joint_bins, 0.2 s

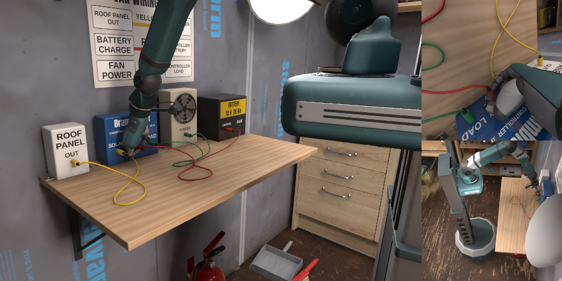R joints 4 57 95 6 -99, 643 -74 41, 35 -62 -70, 17 78 -60, 3, tips 19 34 107, 19 58 109, 7 45 63. Torso joints 786. Base. Camera 32 614 322, 44 -85 -27, -89 -46 1

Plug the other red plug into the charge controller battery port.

129 129 125 130 128 0 128 128 128 128 128 128 128 128 128 128 128 128 128
